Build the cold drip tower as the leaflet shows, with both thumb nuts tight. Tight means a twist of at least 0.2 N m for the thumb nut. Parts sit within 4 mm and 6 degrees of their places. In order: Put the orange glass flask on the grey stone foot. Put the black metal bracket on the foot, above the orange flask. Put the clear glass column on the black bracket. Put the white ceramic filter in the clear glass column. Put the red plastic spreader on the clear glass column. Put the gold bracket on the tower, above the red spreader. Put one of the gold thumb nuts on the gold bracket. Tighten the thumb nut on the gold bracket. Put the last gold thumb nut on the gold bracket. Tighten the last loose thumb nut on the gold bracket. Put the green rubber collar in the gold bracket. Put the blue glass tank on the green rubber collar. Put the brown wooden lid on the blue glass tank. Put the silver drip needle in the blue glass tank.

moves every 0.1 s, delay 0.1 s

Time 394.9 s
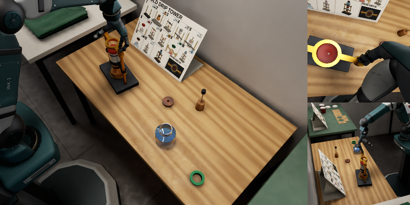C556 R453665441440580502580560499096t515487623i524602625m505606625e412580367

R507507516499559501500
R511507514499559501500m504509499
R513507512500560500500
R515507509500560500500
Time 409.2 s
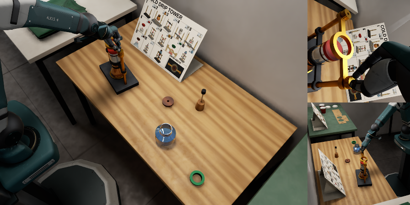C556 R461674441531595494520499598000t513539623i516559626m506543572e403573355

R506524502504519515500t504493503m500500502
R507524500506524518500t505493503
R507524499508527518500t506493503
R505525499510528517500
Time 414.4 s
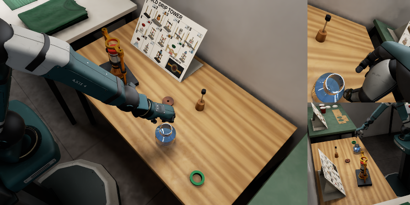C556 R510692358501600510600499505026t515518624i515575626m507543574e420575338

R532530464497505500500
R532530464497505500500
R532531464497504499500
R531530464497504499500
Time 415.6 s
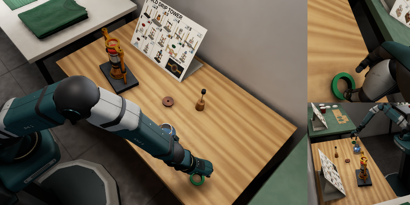C556 R544725321500600500600500491026t515518624i515575626m507543574e457605325

R500500499500500500500
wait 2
Ri500501500
Rt500495501i501507501m499500507
Rt500485501i503516501m499505525
Rt500476500i506525500m499530545
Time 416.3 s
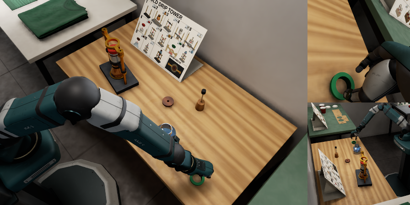C556 R544725320500600500600500491028t515517624i515577626m506543575e458605325

Rt500475498i506524498m498552542
Ri506515497m500556525
Rt500491498m503538507
Rm502518500
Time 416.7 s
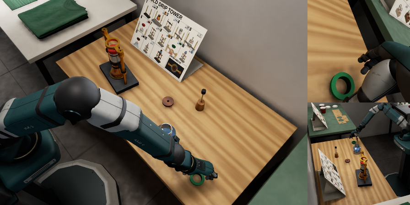C556 R544725320500600500600500491090t515491624i522604625m504589625e458605325

hold
Rm501502500
R500503500t500508501i500491501m501491500
R500510500t500512501m500487500
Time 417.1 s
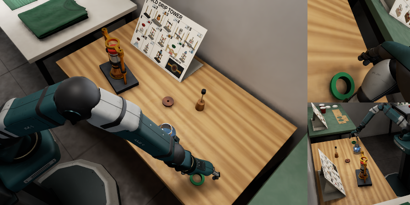C556 R544725320500600500600500491096t515488623i524606624m506606625e458605325

R500517500t500508501m500488500
R500519500t500506500i500495500m500495500
R500518500t500504500
R500515500t500502500i500498500m500499500
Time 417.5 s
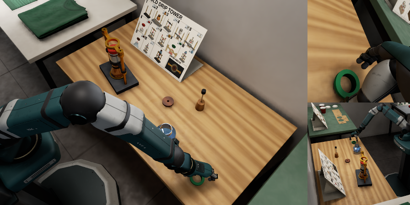C556 R544731320500600500600500491082t515498624i524596625m506594625e460609324

R500512500t500502500i500498500
R500506500
Rt500501500
hold
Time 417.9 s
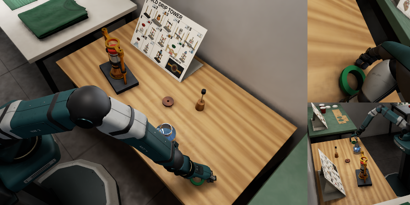C556 R544736320500600500600500491077t515501624i524593625m506593625e462613324

hold
Rt500509500i500491500m500492500
Rt500513500i500487500m500488500
Rt500512500i500488500m500488500
Rt500501500i500499500m500499500
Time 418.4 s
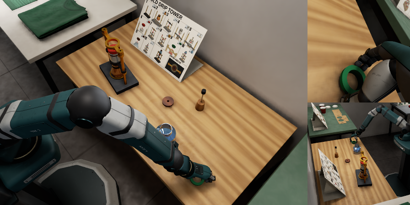C556 R544736320500600500600500491059t515510624i524583625m506584625e462613324

Rt500504500i500499500m500499500
Rt500509500i499496500m500498500
Rt501514499i499493500m500494499
Rm500494499
Rt501513498i500492499m500493498
Ri500491499m500493499
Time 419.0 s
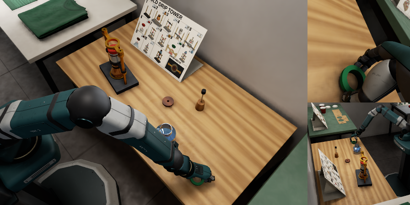C556 R544736320500600500600500491054t515513625i524582626m506582625e462613324

hold
hold
R500489500
R500475500
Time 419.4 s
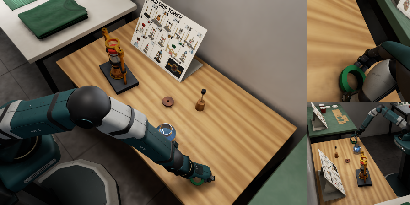C556 R544736320500600500600500491053t515513624i524581625m506581625e462613324

R500461500
R499452502
R494448507500499500500
R489450515500497500500
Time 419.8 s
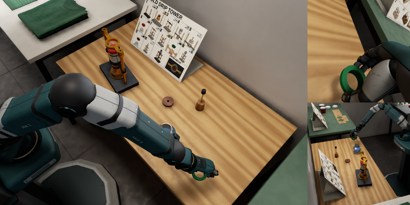C556 R544718321501600500600499491053t515513624i524581625m506581625e456603325

R481458525500495501500
R475468534500494501500
R471476540500492501500
R468481543500491501500
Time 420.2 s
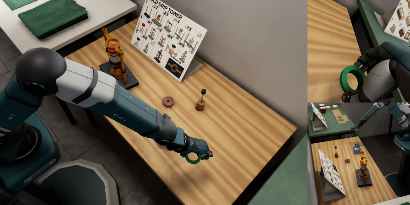C556 R535701332501600500600499499053t515513624i524581625m506581625e443589330

R468483544500491500500
R468483544500491500500
R468482545500491501500
R468483545500490501500
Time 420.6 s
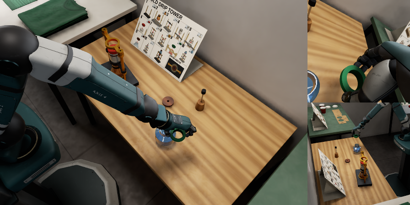C556 R521693350501600499599499512053t515513624i524581625m506581625e431580336

R468483545500490501500
R467483546501489501500
R467483546500489501500
R467483546500488501500
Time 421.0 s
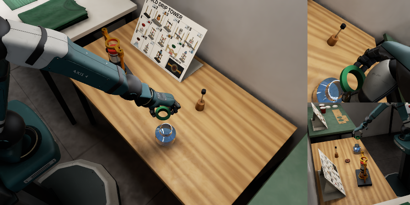C556 R507685369500600499596500528053t515513624i524581625m506581625e418574339

R467483546501488500500
R467482547501488500500
R467482547500487501500
R466483546500487501500
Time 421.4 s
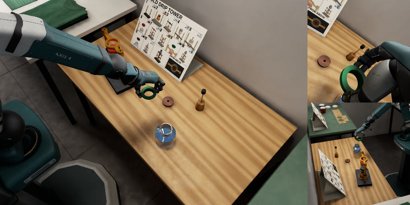C556 R493677387501600500589500545053t515513624i524581625m506581625e407571340

R466483546501487501500
R466483546501487501500
R466482547501487500500
R466482547501487500500
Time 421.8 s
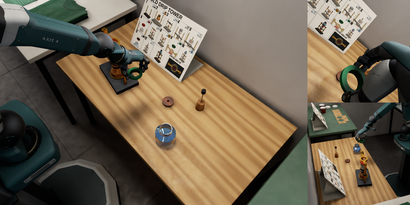C556 R479670406501600499579500561053t515513624i524581625m506581625e400570340

R465482547500487501500
R465484547500487501500
R467488549501488501500
R468493550501488500500
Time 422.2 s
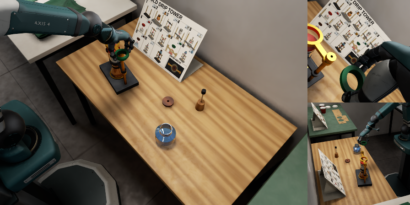C556 R466663425501600499566500575053t515513624i524581625m506581625e397569341

R472502552500489500500
R477512553500490501500
R482520551501492500500
R486523545501493500500
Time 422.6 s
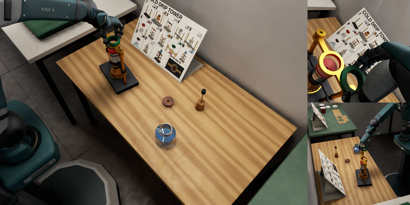C556 R456665446500600499553501585053t515513624i524581625m506581625e401572351

R489519534501495500500
R493514524501497500500
R496507513
hold
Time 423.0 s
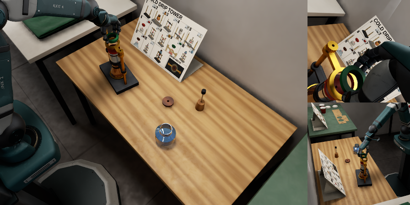C556 R452672458500600499547500588053t515513624i524581625m506581625e405576363

hold
hold
R499505500t502514499i498492499
R499509499
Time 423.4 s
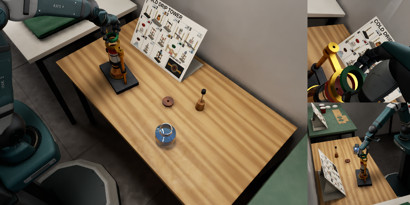C556 R452672459500600500547500588053t515513624i524581625m506581625e405577364

R499510499
R500508499
R500508500
R500507500
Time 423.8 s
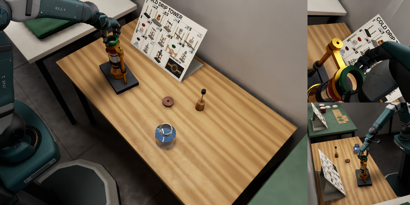C556 R452676458500600500547500588053t516513624i523580625m506581625e406577365

R500505500
hold
hold
Rt500507500i500496500m500498500
Rt500501500i500500501m500500501
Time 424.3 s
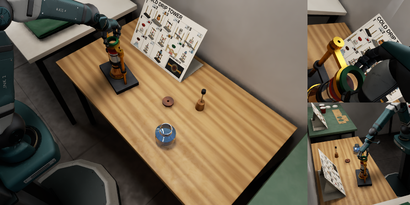C556 R452678459500600500547499588053t516513625i523580625m506580625e406578366

Rt500498500i500502500m500502500
Rt500496500i500504500m500505500
Rt500491500i500510499m500511500
Rt499491500i500508500m500512501
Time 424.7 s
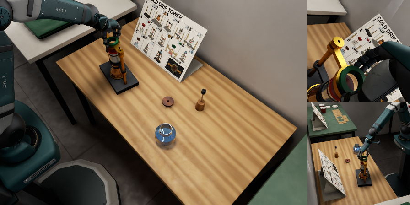C556 R452678459500600500547499588057t516510625i523582625m506581625e406578366

Rt499495500
Rm500502500
Rt500501500m500499500
Rm500498500
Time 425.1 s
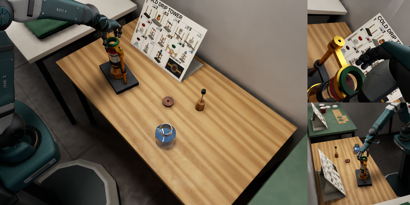C556 R452678459500600500547500588073t515503625i524590625m506591625e406578366

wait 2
R500488499
R502477497
R511474485500503500500
R521476472500507500500
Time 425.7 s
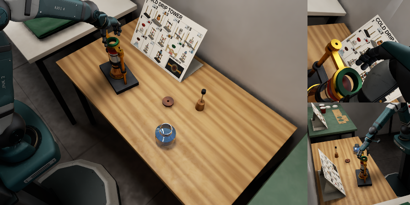C556 R452673458500600500547500588073t515503625i524590625m506591625e405577364

R529486462500509500500
R533497457500511500500
R535503456500511500500
R536504455499512500500
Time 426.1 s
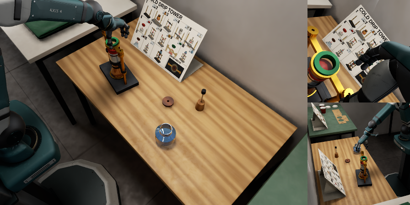C556 R463667443500600500558500581073t515503625i524590625m506591625e404573354

R536504454499512500500
R536506453499512500500
R534510453499512500500
R533514453500512499500
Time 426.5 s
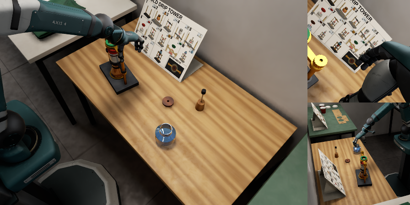C556 R477669424500600500572500570073t515503625i524590625m506591625e405572348

R531520453500512499500
R529524454499511500500
R527527455499511500500
R526529455500511500500
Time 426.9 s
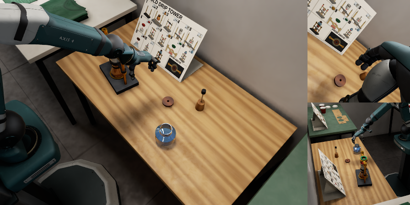C556 R489677405500600500583500556073t515503625i524590625m506591625e409572346

R526530455500511499500
R525531455499511500500
R525530456499511500500
R525529456500510499500
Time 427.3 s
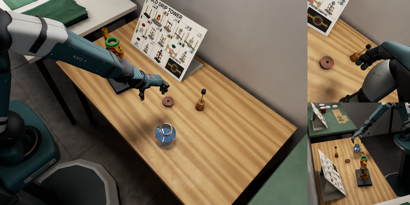C556 R500690387499600500591501541073t515503625i524590625m506591625e418575345

R524528457500510499500
R522526460500509500500
R517520469499507500500
R511514479499504499500
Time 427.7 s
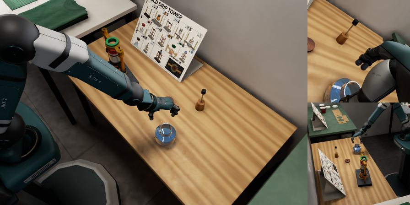C556 R509701370499600500596500527073t515503625i524590625m506591625e430580343

R506507488500502499500
hold
R501500498
hold
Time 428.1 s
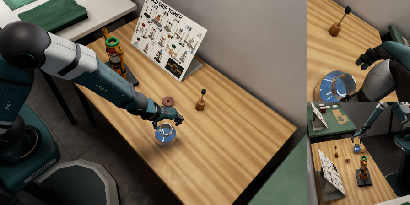C556 R512705365500600500597500523073t515503625i524590625m506591625e433582342

R500501499500500500500
R500508499
R500515500
R500518500
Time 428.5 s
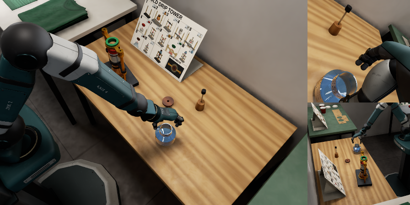C556 R512707364500600500597500523073t515503625i524590625m506591625e434583342

R500518500
R500517500
R500514500
R500508500
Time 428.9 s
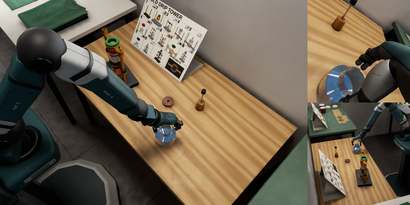C556 R513715364500600500597500523073t515503625i524590625m506591625e440587343

hold
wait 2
Rt500510500i500489500m500488500
hold
Rt500510500i500489500m500488500
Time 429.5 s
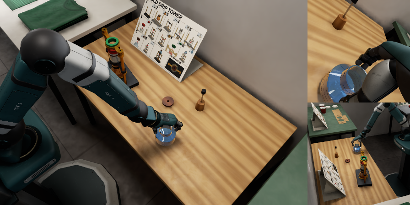C556 R513716364500600500597500523069t515505625i524588626m506588626e441588344

Rt500509500
Rt500508500i500495500m500495500
Rt500497500i500498500m500500499
Rt500504499i500496499m500495498
